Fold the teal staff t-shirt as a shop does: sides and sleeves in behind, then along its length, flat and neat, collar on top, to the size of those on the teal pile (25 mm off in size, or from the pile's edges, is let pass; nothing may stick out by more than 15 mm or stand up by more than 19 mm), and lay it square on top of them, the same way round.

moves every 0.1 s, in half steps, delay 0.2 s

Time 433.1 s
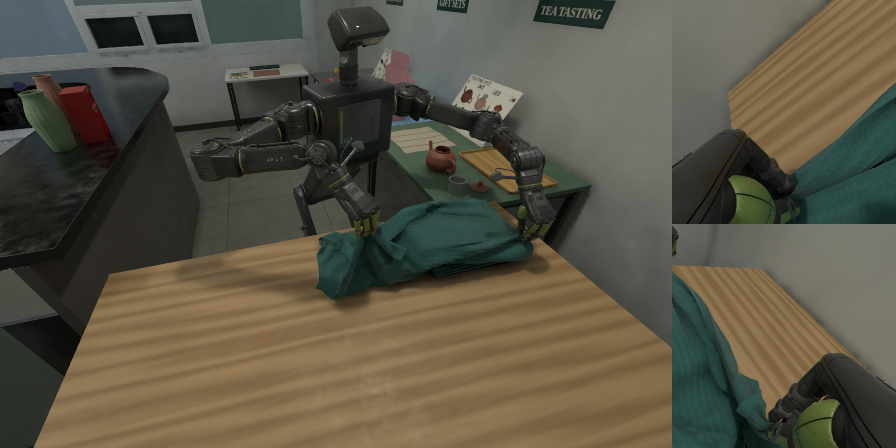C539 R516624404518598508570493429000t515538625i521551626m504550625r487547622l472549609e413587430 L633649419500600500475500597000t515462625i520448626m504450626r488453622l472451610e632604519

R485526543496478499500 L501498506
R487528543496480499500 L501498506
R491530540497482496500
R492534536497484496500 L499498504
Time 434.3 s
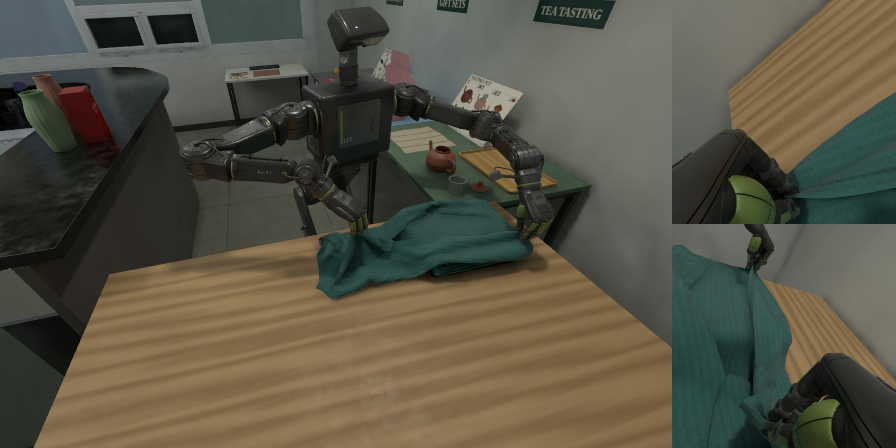C539 R511640423519598508588487455000t515538625i521551626m504550625r487547622l472549609e404590438 L633649420500600500475500597000t515462625i520448626m504450626r488453622l472451610e632604520

R498498502
hold
L501498504
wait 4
R501506504498498498500
R501516508495496497500
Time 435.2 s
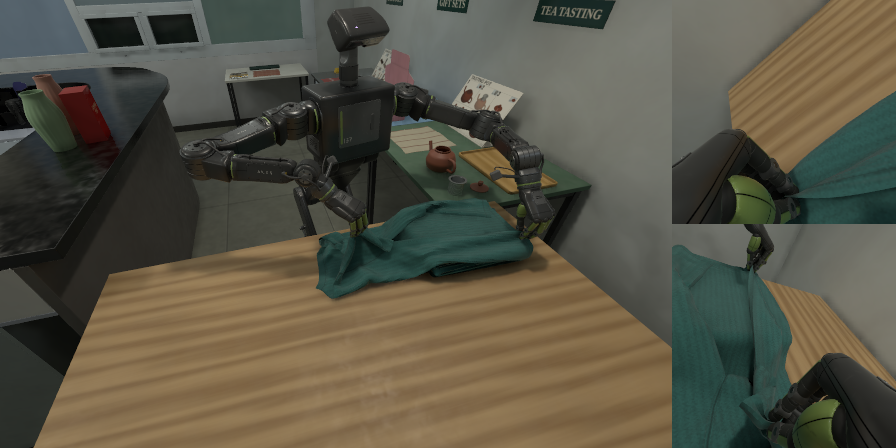C539 R511640423519598508588487455000t515538625i521551626m504550625r487547622l472549609e404590438 L633649420500600500475500597000t515462625i520448626m504450626r488453622l472451610e632604520

R501524508495496495500
R504528509495496493500
R504530509493496493500
R502530510490496492500
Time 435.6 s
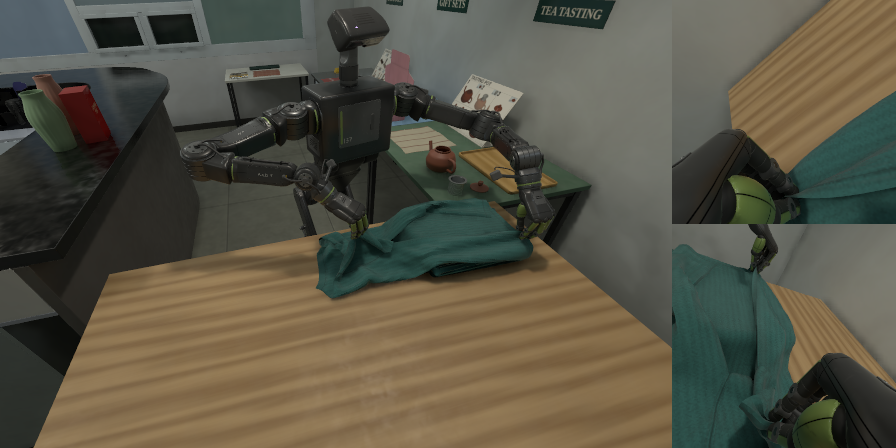C539 R512644424522597506589483458000t515538625i521551626m504550625r487547622l472549609e404592438 L633649420500600500475500597000t515462625i520448626m504450626r488453622l472451610e632604520

R502532510490496490500
R502532510492496489500
R500530510492496489500
R499528508492498487500
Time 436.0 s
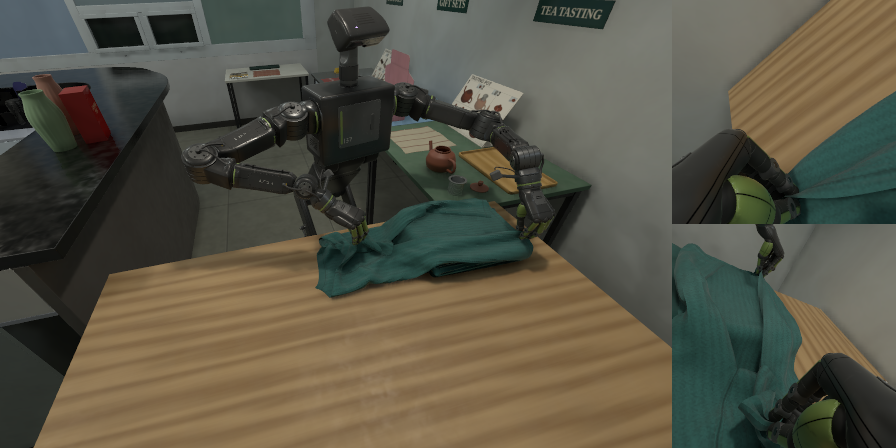C539 R513651426528596501589474462000t515538625i521551626m504550625r487547622l472549609e403595440 L633649420500600500475500597000t515462625i520448626m504450626r488453622l472451610e632604520

R499522508492500489500
R499516508494498491500
R501508506497498494500
R500502502498500498500
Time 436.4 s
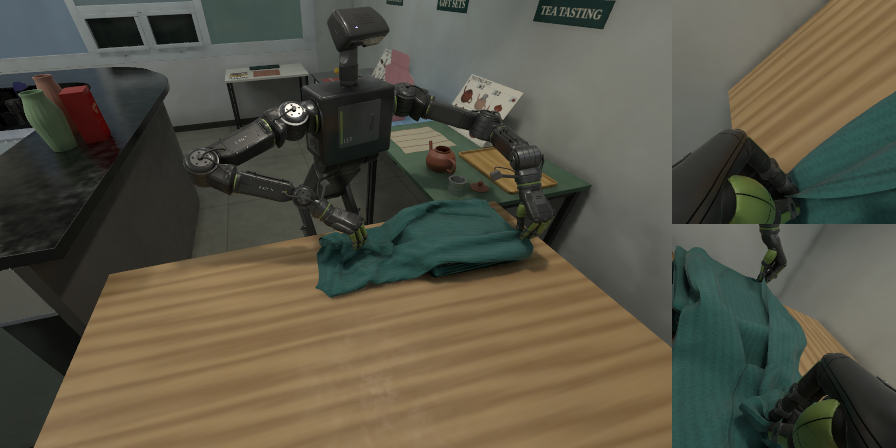C539 R513657427536593496587465465000t515538625i521551626m504550625r487547622l472549609e401599442 L633649420500600500475500597000t515462625i520448626m504450626r488453622l472451610e632604520

hold
hold
hold
hold
